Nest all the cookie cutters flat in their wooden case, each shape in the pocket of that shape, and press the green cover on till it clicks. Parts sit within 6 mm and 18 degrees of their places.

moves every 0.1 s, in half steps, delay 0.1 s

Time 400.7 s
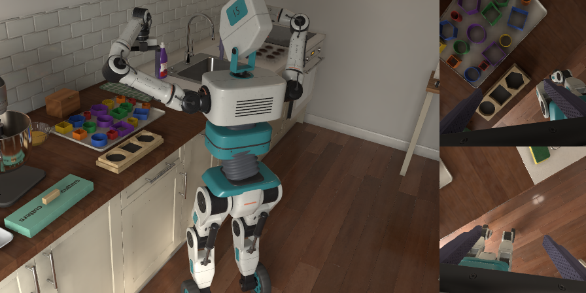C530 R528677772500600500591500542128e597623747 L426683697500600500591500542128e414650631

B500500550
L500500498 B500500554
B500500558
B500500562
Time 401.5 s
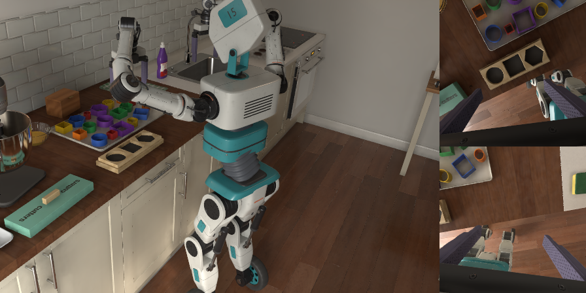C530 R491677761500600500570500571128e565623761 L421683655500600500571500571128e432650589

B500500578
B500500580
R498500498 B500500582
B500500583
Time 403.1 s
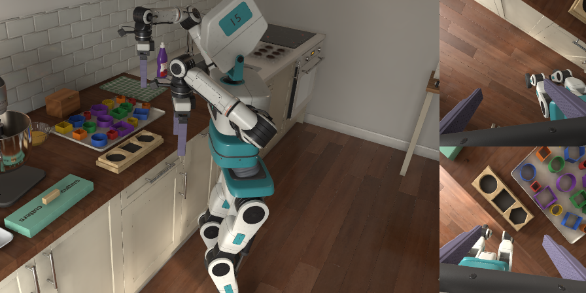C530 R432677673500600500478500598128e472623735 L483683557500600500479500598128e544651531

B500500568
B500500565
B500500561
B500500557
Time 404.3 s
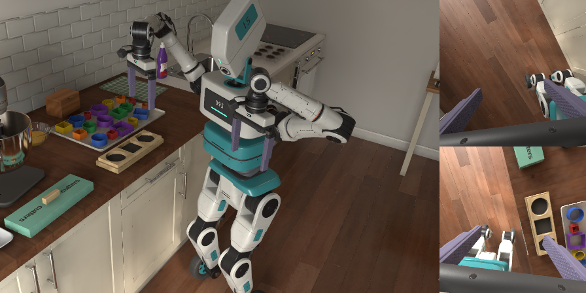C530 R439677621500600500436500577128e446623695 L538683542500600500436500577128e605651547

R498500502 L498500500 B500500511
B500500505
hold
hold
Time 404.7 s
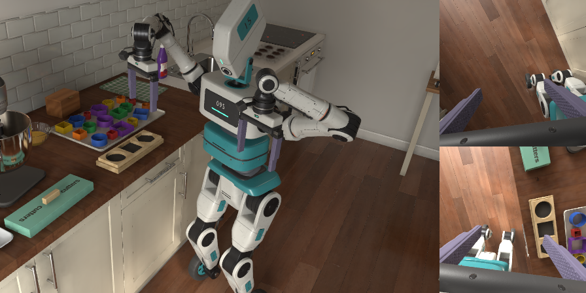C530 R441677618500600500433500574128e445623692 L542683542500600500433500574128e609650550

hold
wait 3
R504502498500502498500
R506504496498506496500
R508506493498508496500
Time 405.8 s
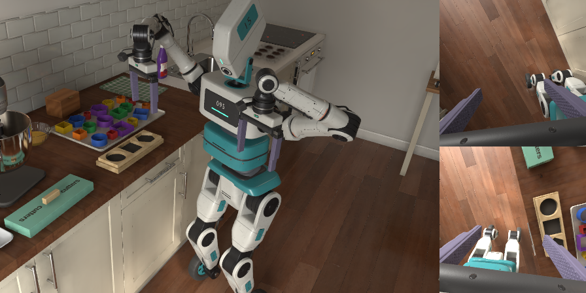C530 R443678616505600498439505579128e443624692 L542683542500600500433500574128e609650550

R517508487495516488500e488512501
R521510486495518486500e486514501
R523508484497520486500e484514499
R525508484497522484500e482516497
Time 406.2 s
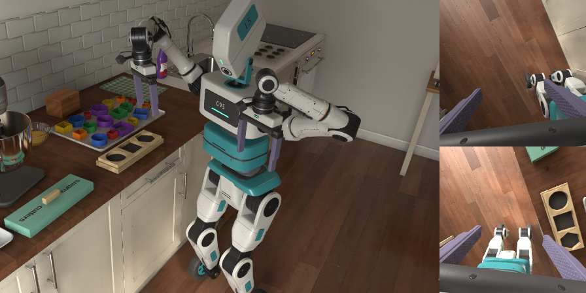C530 R447680613513599493450512585128e440627692 L542683542500600500433500574128e609650550

R527508484497524482500e480518500
R527506482498526480500e480520500
R529504482498528478500e480520500
R531502482500530476500e480522502
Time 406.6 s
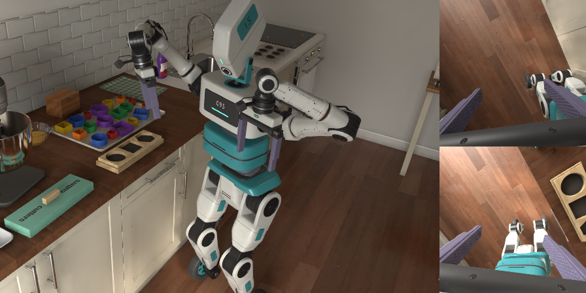C530 R453682610524597489468519593128e436631691 L542683542500600500433500574128e609650550

R533500481502530474500e480524502
R533498481502532472500e478526502
R533496481504534470500e476528504
R533492481507536467500e476530504
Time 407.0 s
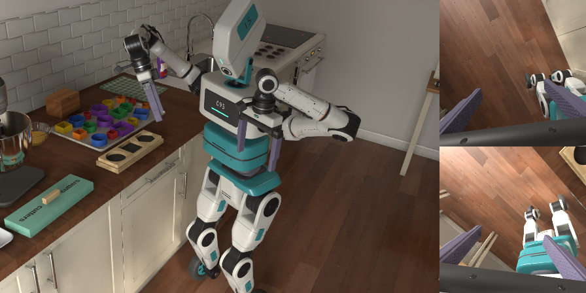C530 R460682605538591482495522598128e432636691 L542683542500600500433500574128e609650550

R531490482509538465500e476532502
R531486484511538463500e476534506
R531482484513540461500e476536506
R527478484517540459500e478536506
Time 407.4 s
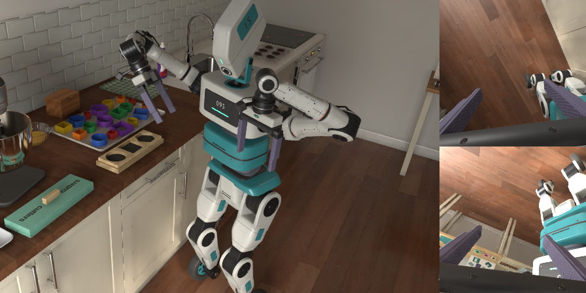C530 R466680601554580475527512596128e427642692 L542683542500600500433500574128e609650550

R525474484519540456500e479536508
R521472484522540454500e479538508
R517468487526538452500e481538510
R513464489528538450500e481542512
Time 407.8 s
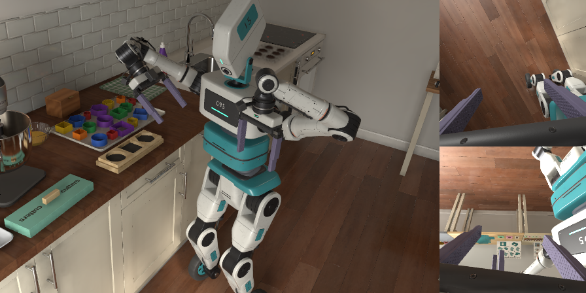C530 R472674598569564466555485582128e422650693 L542683542500600500433500574128e609650550

R509462489530538447500e481544514
R503460490532536443500e483542515
R497456490535534441500e485542515
R491454493537532441500e485546517
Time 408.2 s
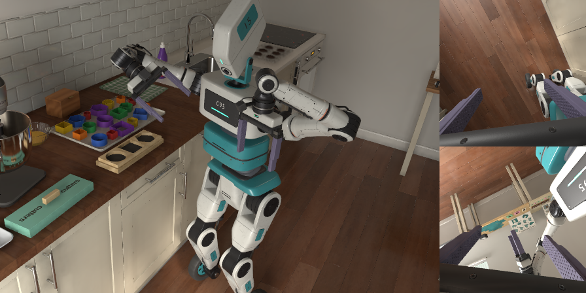C530 R474666595579543457561445557128e418659696 L542683542500600500433500574128e609650550

R485454493539530439500e487544517
R478454496543528434500e490542521
R472454498545524432500e492542521
R466454499545522432500e492548523
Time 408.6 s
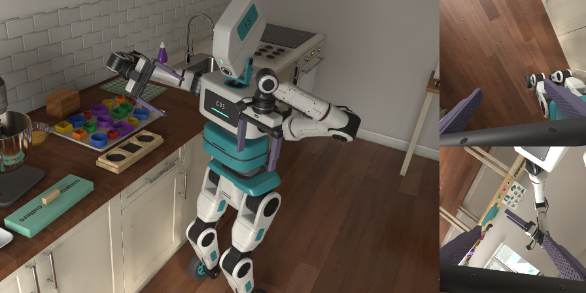C530 R471656594583519448535409522128e416668700 L542683542500600500433500574128e609650550

R460456501545518430500e494548523
R452458504544516426500e498538530
R448460506544512426500e501536532
R444458508544508422500e500538530
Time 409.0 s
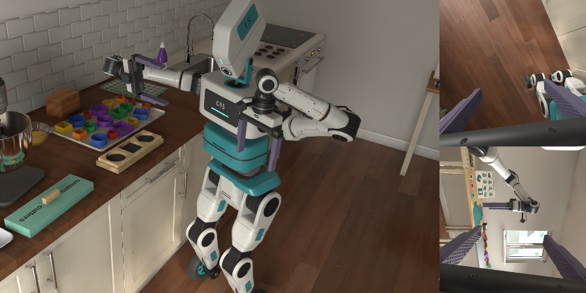C530 R462646594578495438483402487128e415677706 L542683542500600500433500574128e609651550

R439448511543502412500e500540528
R439428515536496403500e502532526
R443416515527490404500e504526520
R447420512519488408500e503520516
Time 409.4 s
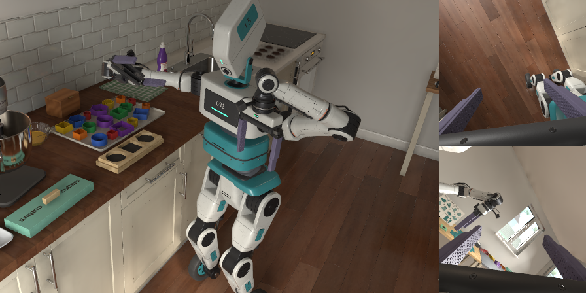C530 R449634597564468430429441461128e415685712 L542683542500600500433500574128e609651550

R442436507519486412500e503516514
R436456501521484414500e503514510
R431474493523482414500e503512510
R436492479528482418500e502506506
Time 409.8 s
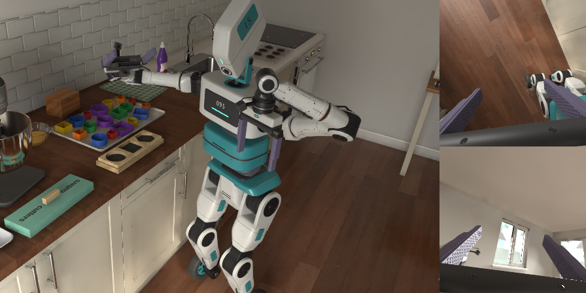C530 R436620598540443428415505448128e416688716 L542683542500600500433500574128e609650550

R449512458536488425500e500492500
R469536438549494438500e498474498
R489560433558498449500
R507580439563498455500e500458496 Le500502500
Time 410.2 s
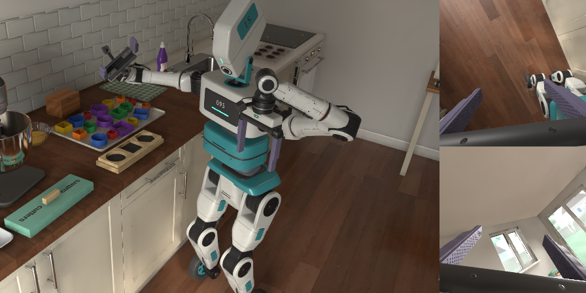C530 R425623590515449415439563452128e416686716 L542683542500600500433500574128e609650550

R529600456567496461500
R552610472568494477500
R571604484563492509500
R584588493552486546500e502452472
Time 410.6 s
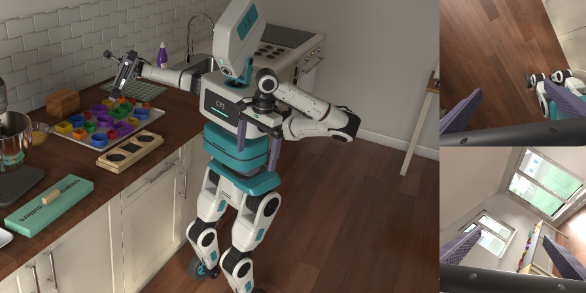C530 R431643580509492401462592490128e416677715 L542683542500600500433500574128e609650550

R582570502542478571500e502452470
R575560512534472578500e503456468
R570558521530466578500e505460467
R562556529530462576500e507460467
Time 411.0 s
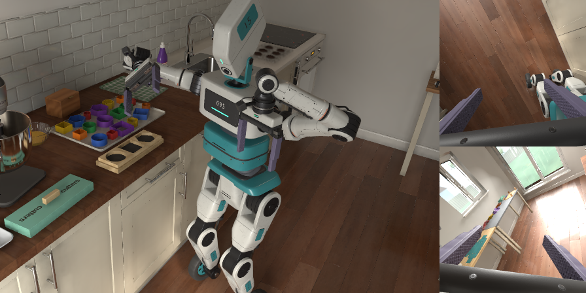C530 R448659580516531406425566509128e416668709 L542683542500600500433500574128e609650550

R557556540530458576500e510458469
R552554548530454574500e512458471
R544552555532452570500e514456473
R531546560531450568500e516458473
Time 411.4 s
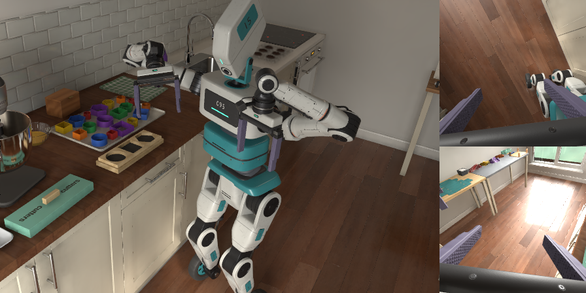C530 R461672588517560422402514490128e418659703 L542683542500600500433500574128e608650550

R503534558531454562500e514464479
R431504536521478542500e506488494
R350472506505516514500e491520515
R299466498495544492500e484540527
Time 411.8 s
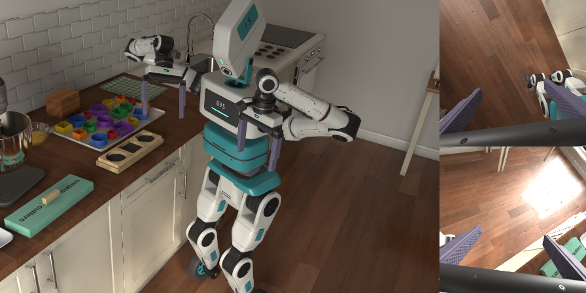C530 R459678599506580440411477461128e421653700 L543683542500600500433500574128e609650550

R285480515493554487500e487542533
R286498537497556486500e489544537
R294514560499556486500e491542535
R302532582501556486500e493540535
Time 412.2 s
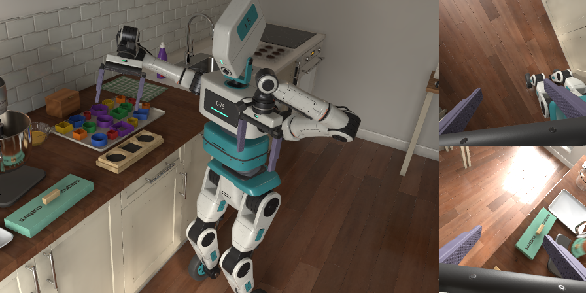C530 R415673603491579439401484495128e418662707 L542683542500600500433500574128e609651550

R315546601505554486500e497538538
R333556618507552485500e499534536
R352562630509552485500e501532536
R370568639511550485500e503532534
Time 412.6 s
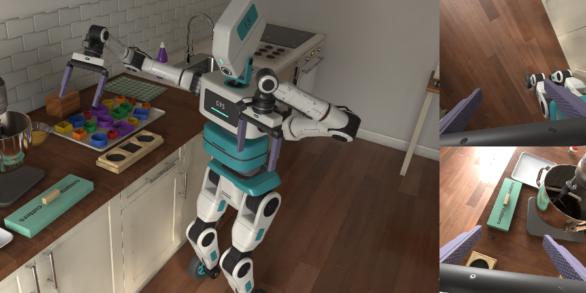C530 R375683624479583448405496532128e417670714 L542683542500600500433500574128e609651550

R391572645513546485500
R409576650513544485500
R428574650513542485500
R446570649515540483500
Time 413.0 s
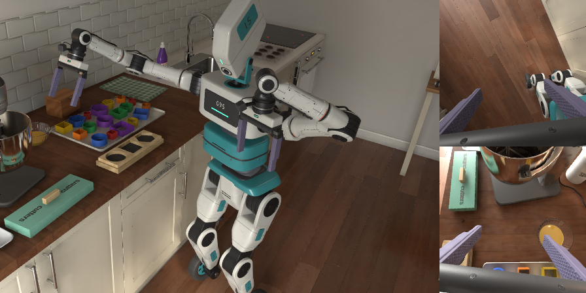C530 R352698655475590464421503561128e418676722 L542683542500600500433500574128e609651550

R461568643515538483500
R475564638513536485500e506520526
R486558631513532485500
R496552623513530485500
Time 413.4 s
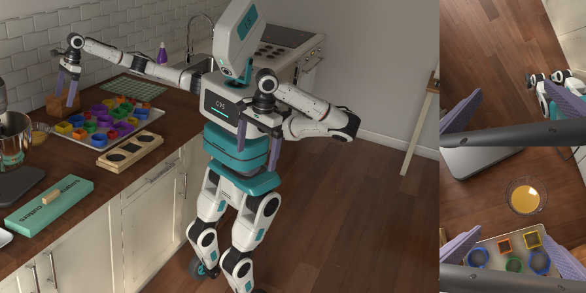C530 R343713687479596479442505581128e420679728 L542683542500600500433500574128e609651550

R505546614511528485500
R512544605511524485500
R514538595509522487500
R517532585509520489500
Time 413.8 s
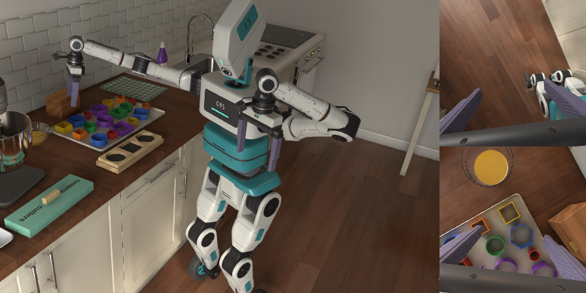C530 R344724712488599490460504592128e422681732 L542683542500600500433500574128e608651550

R520528575509518489500
R519522563507514489500
R516518555505512492500
R516514545504510494500
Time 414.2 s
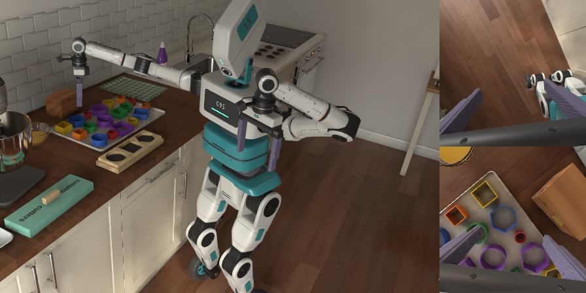C530 R348730729495600497473502596128e423682735 L542683542500600500433500574128e608651550

R513512535504508494500
R510508525504506496500
R505504516502504498500
R503502508
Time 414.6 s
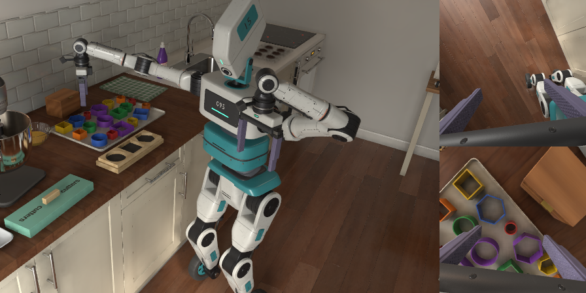C530 R350732737500600500479500598128e424683737 L542683542500600500433500574128e608651550

hold
hold
R500504500500500500460
R502510498500500500460
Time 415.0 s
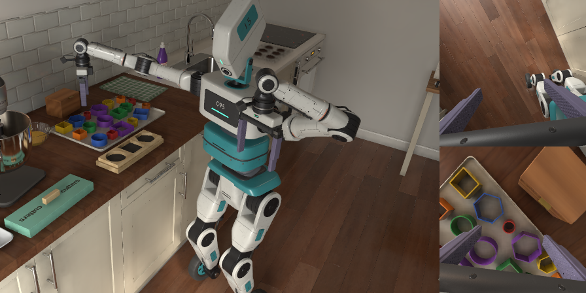C530 R351733738500600500480500598128e424683737 L542683542500600500433500574128e608651550

R502516498500500500460
R504522496
R504530494500500500460
R504536494500500500460
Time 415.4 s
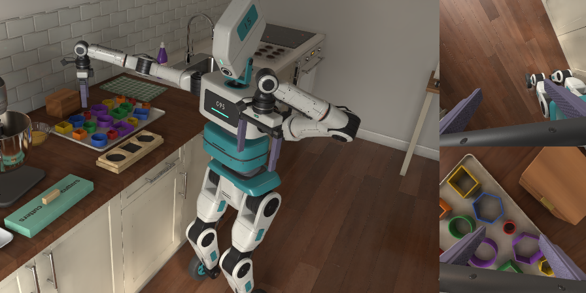C530 R351736737500600500480500598100e425684739 L542683542500600500433500574128e608651550

R506540494500500500460
R504544494500500500478
R502540496
R502534498
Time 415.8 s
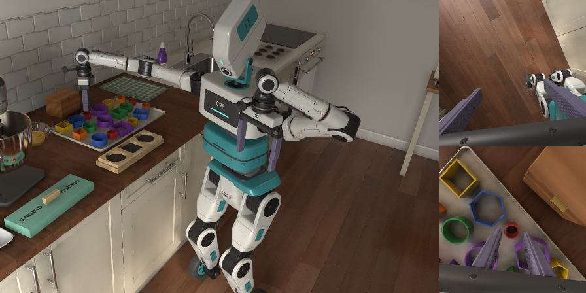C530 R352745736500600501480499598044e427687741 L542683542500600500433500574128e608651550

R502528500
R500522500
R500514500
R500506500
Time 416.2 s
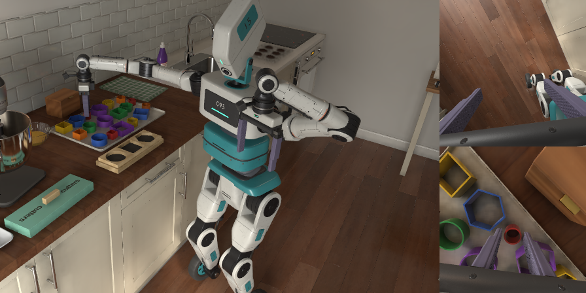C530 R352751735500600500480500598044e427688742 L542683542500600500433500574128e608651550

R500502500
hold
hold
R500500500500500500484
hold
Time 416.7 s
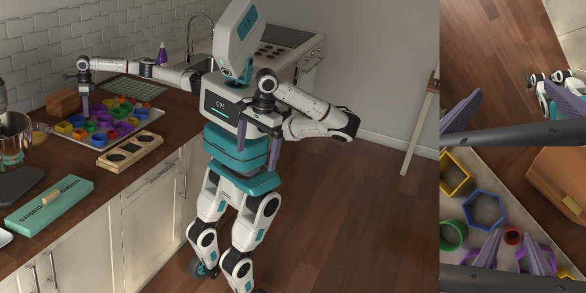C530 R352752735500600500480500598044e427688742 L542683542500600500433500574128e608651550

hold
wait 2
R500500500500500500491
R500494500
R500480500
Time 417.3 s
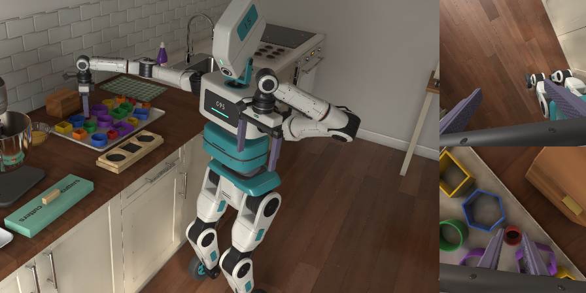C530 R352752736500600500480500598035e427688742 L542683542500600500433500574128e608651550

R502458498
R504438494500502500500
R514432477500508500500
R530436447500512498500
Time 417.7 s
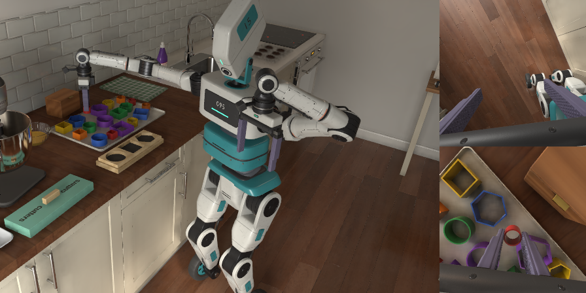C530 R353742734500600500482500598035e427687742 L542683542500600500433500574128e608651550

R544452426500516498500
R551474412500518500500
R555492405498518498500
R557500405498518496500
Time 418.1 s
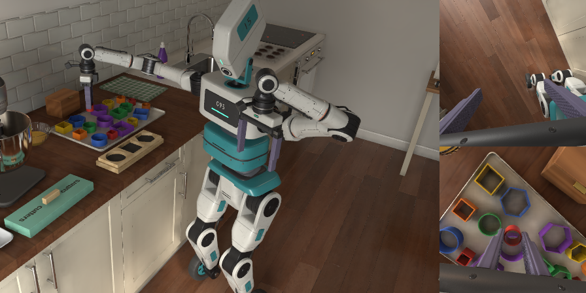C530 R362733718499600501494499600035e430685746 L542683542500600500433500574128e608651550

R559502405498520498500
R559502403498520498500
R557502403498520498500
R557502403498520498500
